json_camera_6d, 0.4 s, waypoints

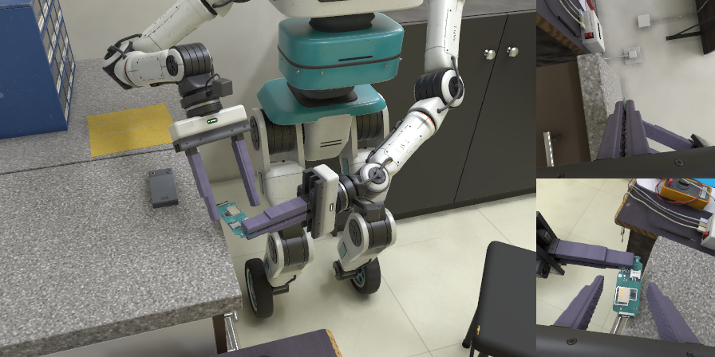R -59 49 832, 29 95 9, -86 30 -41, 66. L -30 85 807, -86 30 -40, -1 -81 -59, 3. Camera 581, -1 -81 -59
{"right": {"position": [-0.059, 0.049, 0.832], "rotation": [0.412, -0.044, -0.910, -0.863, 0.301, -0.406], "gripper": 0.066}, "left": {"position": [-0.030, 0.085, 0.807], "rotation": [0.504, 0.506, -0.699, -0.007, -0.808, -0.590], "gripper": 0.003}}

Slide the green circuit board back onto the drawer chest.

{"right": {"position": [-0.057, 0.056, 0.824], "rotation": [0.412, -0.044, -0.910, -0.863, 0.301, -0.406], "gripper": 0.066}, "left": {"position": [-0.030, 0.085, 0.807], "rotation": [0.505, 0.507, -0.699, -0.007, -0.807, -0.590], "gripper": 0.000}}
